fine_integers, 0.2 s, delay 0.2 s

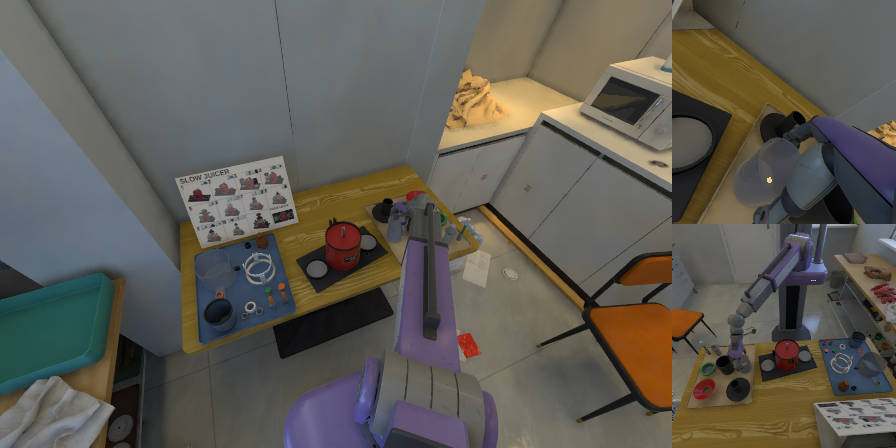R 650 -358 820, 0 0 -100, 99 -13 0, 93, tips 15 -8 122, 24 102 120, 6 103 123, -8 31 78, -18 32 70. Base. Head -20 49. Camera 29 143 1672, 62 -23 -75, -35 -94 0
64991,-35844,81978,23651,20666,23,9310,1540,-814,12199,2380,10179,11971,617,10268,12307,-838,3126,7814,-1771,3186,6978,0,0,0,-3529,8521

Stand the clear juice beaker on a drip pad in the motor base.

65050,-35873,81665,23653,20658,27,8860,1540,-364,12199,2380,9829,12071,617,9918,12307,-858,3154,7730,-1750,3213,7051,10,12,-3,-3527,8521
